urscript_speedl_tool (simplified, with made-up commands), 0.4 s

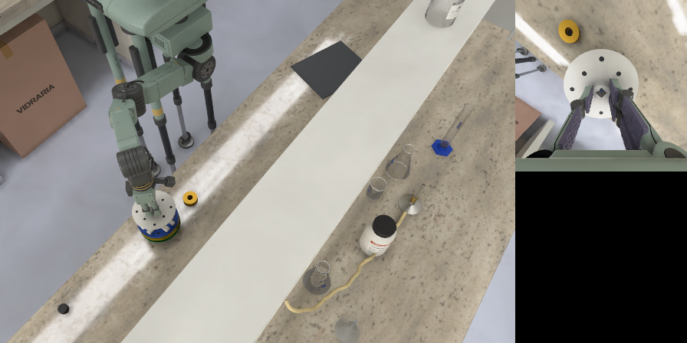R -289 1178 588, 0 100 0, 16 0 -99, 26. Base. Camera 2219, 2 86 52, 100 -2 0

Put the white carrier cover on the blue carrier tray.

speedl(in_tool([0.000, 0.000, 0.065, 0.00, 0.00, 0.00]), a=5)
rq_move(209)
set_base([0.000, 0.000, 0.000])
